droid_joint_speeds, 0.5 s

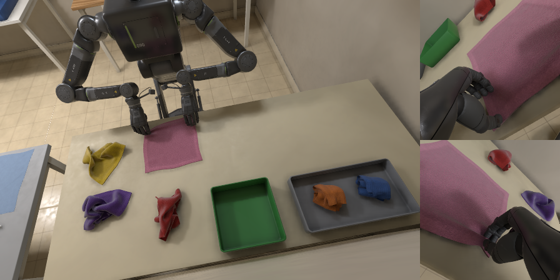R joints 34 45 -78 132 0 -84 79, 332 -121 16, 9 1 -100, 99 6 9, 0, tips 17 45 121, 21 61 126, 4 58 125, -13 52 121, -28 54 109. L joints 42 42 -87 133 4 -90 85, 315 104 19, 4 0 -100, -100 5 -4, 45, tips 14 -17 125, 21 -76 125, 4 -77 125, -12 -77 122, -28 -79 109. Torso joints 325. Base. Camera 976 201 910, -50 -1 -87, 16 98 -10

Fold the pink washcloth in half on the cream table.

[0.00, 0.00, 0.00, 0.00, 0.00, 0.00, 0.00, 1.00, 0.000, 0.000, 0.000, 0.000, 0.000, 0.000, 0.000, 0.000, 0.000, 0.000, 0.000, 0.000, 0.000, 0.000, 0.000, -0.01, 0.00, 0.00, -0.03, -0.01, 0.03, 0.00, 0.68, 0.003, -0.029, -0.003, 0.000, 0.011, -0.001, 0.000, 0.009, -0.001, 0.000, 0.012, 0.000, 0.000, 0.012, 0.000, 0.000, 0.000, 0.000, 0.000]
